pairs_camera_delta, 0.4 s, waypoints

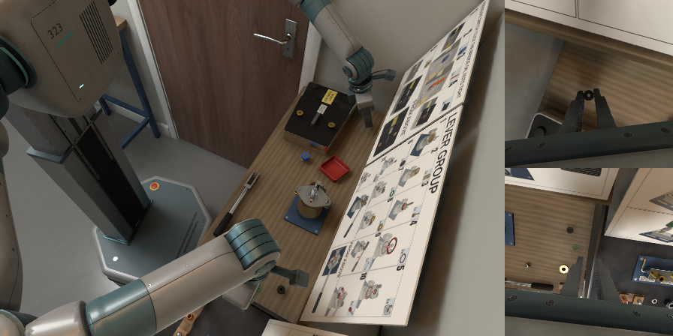R -1 265 710, 0 56 83, -48 73 -49, 24. L 400 -164 1139, 38 52 76, -3 83 -56, 21. Base. Camera 903, 0 -56 -83

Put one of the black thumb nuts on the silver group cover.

R: position x=+0 y=+1 z=+0 rotation rx=+0.1 ry=+0.0 rz=+0.0 | L: position x=-87 y=+100 z=-125 rotation rx=+0.2 ry=+6.0 rz=+10.0 grip=-9 | base forward=+0 left=+0 turn_left=+0.0
